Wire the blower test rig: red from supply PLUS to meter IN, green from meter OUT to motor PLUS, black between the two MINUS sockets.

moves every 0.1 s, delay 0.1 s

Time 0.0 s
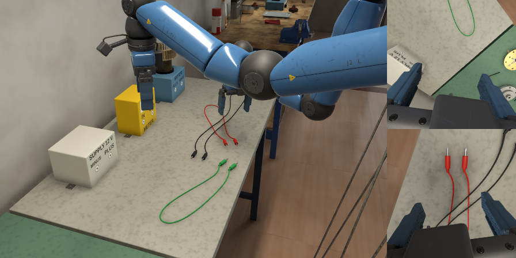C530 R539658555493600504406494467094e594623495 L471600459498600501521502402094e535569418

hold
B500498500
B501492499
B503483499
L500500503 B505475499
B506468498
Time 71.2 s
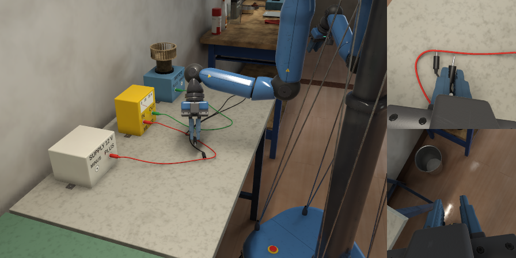C530 R650645695484587547595500532028e665625593 L502671527499584446400500501011e579625536

L496497496500504500500
L491493492500508500500
L486490488500513500500
L481488484500517500500
L480487483500518500500
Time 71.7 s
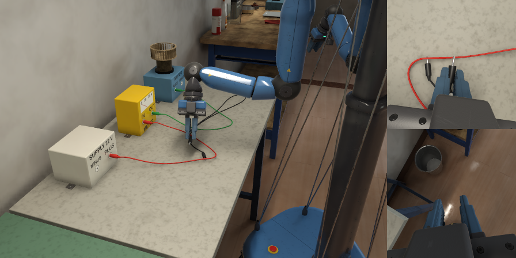C530 R650645695484587547595500532028e665625593 L497668523491584447401500517011e580625536

L479487483500518501500
L479488483499518501500
L480489484499518500500
L480489484500519500500
L480491484500519500500
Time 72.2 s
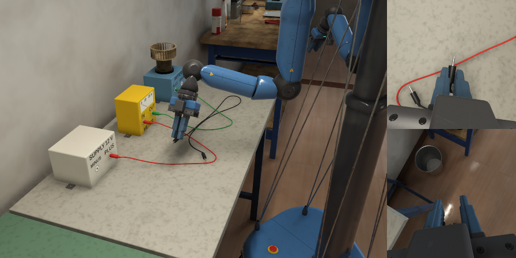C530 R650645695484587547595500532028e665625593 L486661513473584453413500549011e580625536

L480492484500518500500
L480493484500518500500
L480494484500519500500
L480495485500519500500
L481496485500518500500
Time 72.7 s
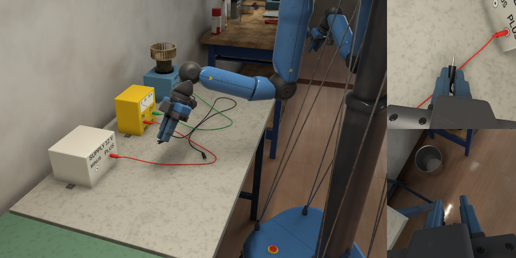C530 R650645695484587547595500532028e665625593 L474658504459584466436500577011e576625536

L481498485500518500500
L481500485500518500500
L481501485500518500500
L481503485500518500500
L482505485500519500500
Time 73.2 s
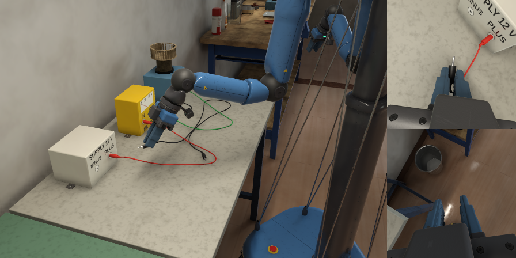C530 R650645695484587547595500532028e665625593 L463657496450584482466500594011e568624533

L482508485500519500500
L482510485500518500500
L482510485500518500500
L482510485500518500500
L483511485500518500500
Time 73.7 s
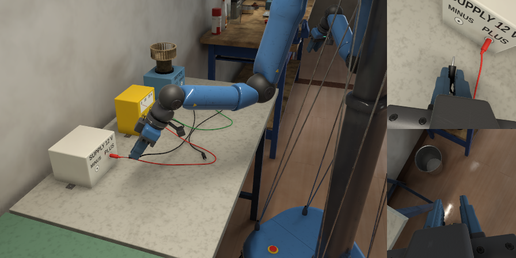C530 R650645695484587547595500532028e665625593 L453663488447585501501500600011e556622525

L482512486500518500500
L477514488499518500500
L473515492499516500500
L474513499500509500500
L478510504500503500500
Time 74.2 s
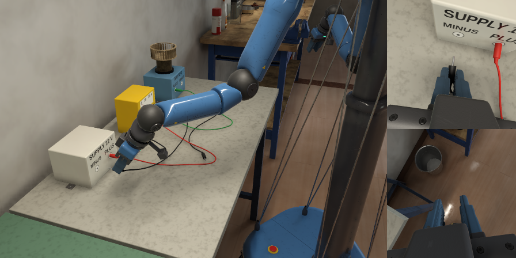C530 R650645695484587547595500532028e665625593 L440670482449584518533500594011e540614513

L488505504
hold
hold
hold
L500500500
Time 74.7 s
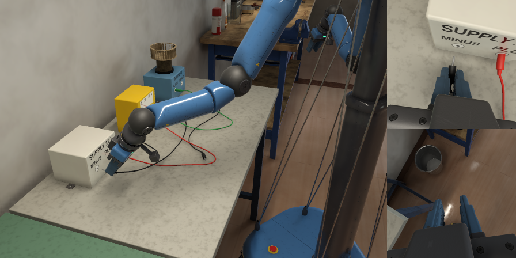C530 R650645695484587547595500532028e665625593 L436672483450584518534500594011e534610511

hold
L497501502
L492502506
L489501507
L489500505
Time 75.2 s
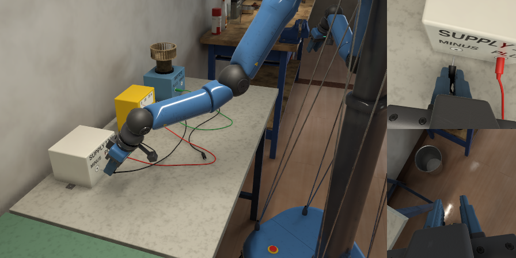C530 R650645695484587547595500532028e665625593 L433673485450585518534500594011e533609512

L490500503
L490499503
L489498504500500501500
L487497504501500503500
L487497504501500504500
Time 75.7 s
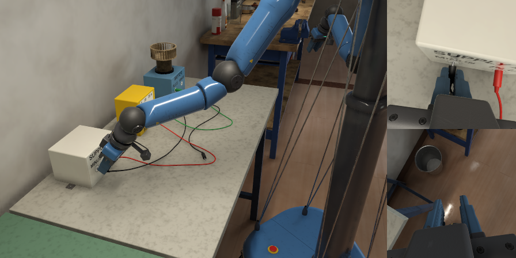C530 R650645695484587547595500532028e665625593 L429673487450585518534500594011e528606511

L484496504501500505500
L483496504
hold
L487497503
hold
hold
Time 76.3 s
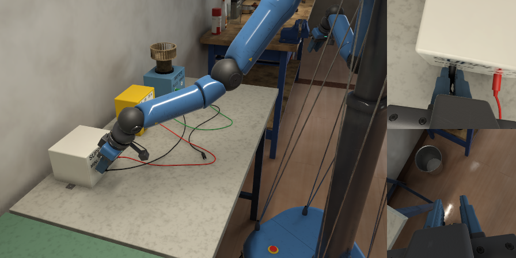C530 R651645694484587547595501532028e665625593 L427673487449584519534499594011e526604510

L490498502500499503500
L494499501500499502500
L497500500499500500500
L500501500499500499500
L501501500
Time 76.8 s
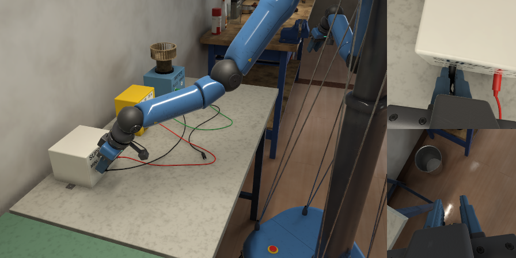C530 R650645695484587547595500532028e665625593 L427673487450585518534500594011e526605511

hold
hold
L500501501500500500517
hold
hold
